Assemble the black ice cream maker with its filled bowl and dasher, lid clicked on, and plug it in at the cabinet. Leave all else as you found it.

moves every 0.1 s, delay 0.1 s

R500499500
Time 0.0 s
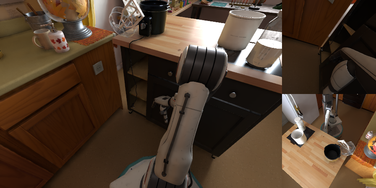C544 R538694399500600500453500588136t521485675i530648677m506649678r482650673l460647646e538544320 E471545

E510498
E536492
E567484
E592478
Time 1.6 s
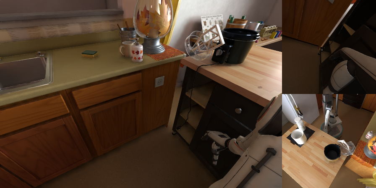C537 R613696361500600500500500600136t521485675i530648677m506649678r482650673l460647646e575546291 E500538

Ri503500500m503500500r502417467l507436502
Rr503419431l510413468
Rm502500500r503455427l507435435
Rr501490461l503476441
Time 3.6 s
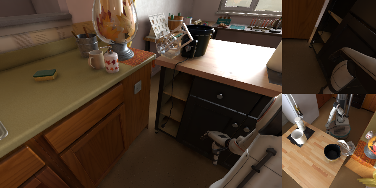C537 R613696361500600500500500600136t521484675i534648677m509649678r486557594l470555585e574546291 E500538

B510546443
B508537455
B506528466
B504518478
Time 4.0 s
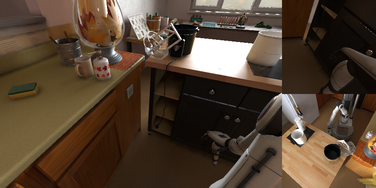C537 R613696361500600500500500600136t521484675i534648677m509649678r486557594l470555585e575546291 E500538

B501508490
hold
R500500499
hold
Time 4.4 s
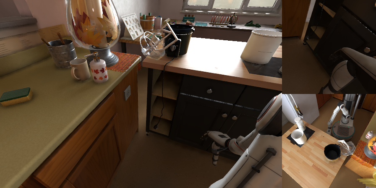C537 R613696361500600500500500600136t521484675i534648677m509649678r486557594l470555585e576546291 E500538

hold
hold
R500497500
R500491500e500492500
R500483500e501483500
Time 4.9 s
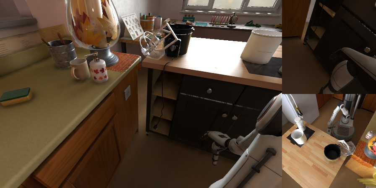C537 R613696361500600500500500600136t521484675i534648677m509649678r486557594l470555585e575545291 E500538

R500478500e501478501
R499480499e501480501
R499486499e501486501
hold
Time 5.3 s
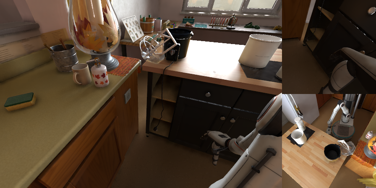C537 R613696361500600500500500600136t521484675i534648677m509649678r486557594l470555585e575546291 E500538

R500499500
hold
hold
hold
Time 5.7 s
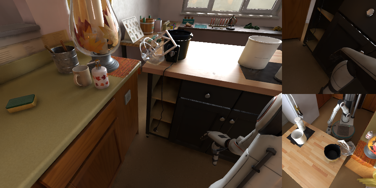C537 R613697361500600500500500600136t521484675i534648677m509649678r486557594l470555585e576546291 E500538

R498493506502499498500t500504501i500493501m500496500
R496486514504498497500t500509501i500488501m500491500
R493479522505498495500t500511501i500486500m500488500
R491474527507497493500t500513500i500489500m500488500
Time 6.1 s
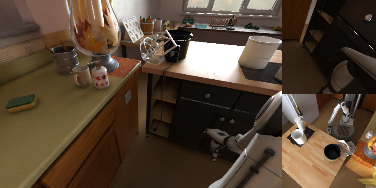C537 R612691367505600505498495600124t522493677i534636678m509640678r486557594l470555585e572544290 E500538

R488468530508496492500t500512500i500488500m500488500
R485464532509496492500t500512500i500487500m500488500
R483462532510496492500t500513500i500488500m500488500
R481461531510496492500t500512500i500488500m500488500
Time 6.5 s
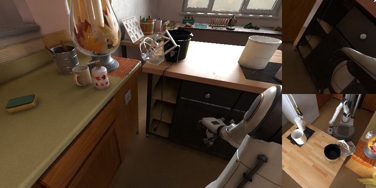C537 R606676381516597518491483598093t522509677i534620678m509625678r486557594l470555585e562540286 E500538

R479460529510496493500t500511500i500488500m500488500
R477460527510496493500t500510500i500488500m500488500
R476460524510496493500t500510500i500488500m500488500
R474459522510497493500t500510500i500488500m500488500
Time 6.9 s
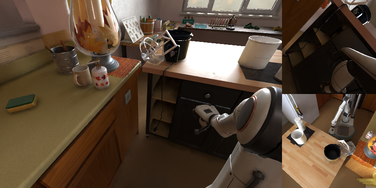C537 R598661393525592531484473595067t522521677i534607678m509611678r486557594l470555585e555537282 E500538

R473460519509497494500t500509500i500495500m500488500
R471459518509497494500t500509500i500495500m500490500
R470459515509497495500t500510500i500497500m500495500
R468459512510496496500t500502499m500498499
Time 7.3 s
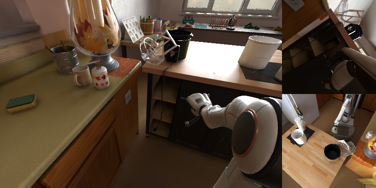C537 R587643402532584543477462590044t522532677i534597678m509597678r486557594l470555585e547534273 E500538

R467459509510496496500t501513497i499491498m500492497r500500497l500501497
R466459507509497496500t500502500i500499500m500499500r500500499l500501500
R466461504508497497500t500507499i500497499m500498499r500500499l500500499
R465461502509497497500t499495502i500504501m500503502r500500502l500499502
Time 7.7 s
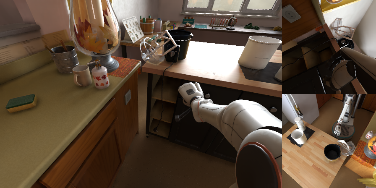C537 R572624407535575556470452583031t522540675i533592677m509593677r486557593l470556584e542533261 E500538

R464461501509497498500t499497501r500500501
R464460502509496498500i500503501
R465460503509496498500
R466461504509496498500
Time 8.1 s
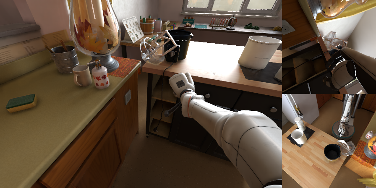C537 R555604408535564568464442573036t521538677i533595678m509595678r486557594l469555585e540535248 E500538

R467460506510496498500
R468458510511496497500
R471457515511497497500
R475460520511497496500
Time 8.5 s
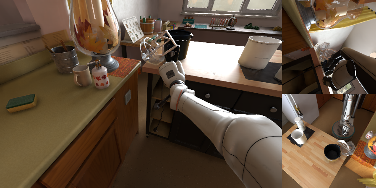C537 R541586413535552578458434562036t521538677i533595678m509595678r486557594l469555585e542535246 E500538

R479461526512498495500
R482463531513498495500
R485467536514499494500
R487471539515499493500
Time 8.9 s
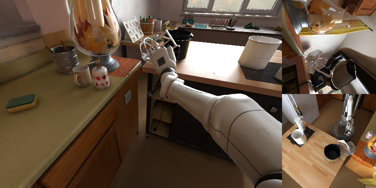C537 R533569427537534586452428549036t521538677i533595678m509595678r486557594l469555585e542534258 E500538

R485474542515499493500
R484476542515498493500
R484481538515498493500
R485485532514499493500
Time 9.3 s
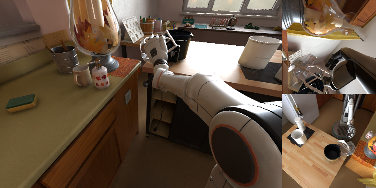C537 R527558443538515591444425535036t521538677i533595678m509595678r486557594l469555585e540534273 E500538

R487490524511499494500
R491493516508499496500
R496496507505499498500
R499499501
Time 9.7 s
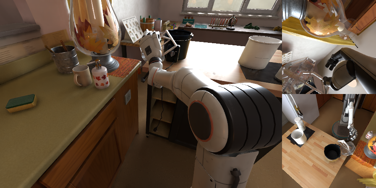C537 R522554452538499592438425524036t521538677i533595678m509595678r486557594l469555585e537538288 E500538

R501499499501499500500
hold
hold
hold
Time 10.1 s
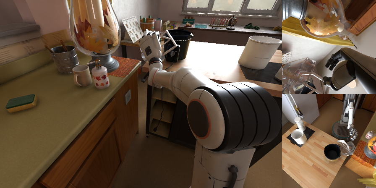C537 R522554452537498593438425523036t521538677i533595678m509595678r486557594l469555585e537538289 E500538

hold
R501498498
R502498498
R502498498
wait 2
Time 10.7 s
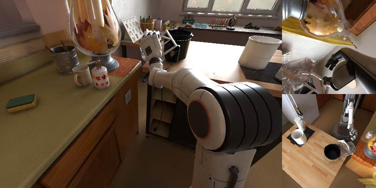C537 R523553452537498593438425523036t521538677i533595678m509595678r486557594l469555585e537538288 E500538

R502501509499500500500
R505502519
R506503524499499501500
R506503524498499501500
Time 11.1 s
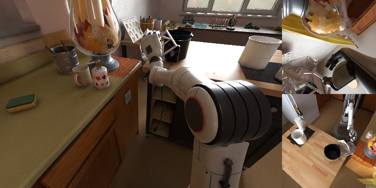C537 R524555459537500593438425524036t521538677i533595678m509595678r486557594l469555585e537540294 E500538

R506502521
R506501516
R505500512
R505500511
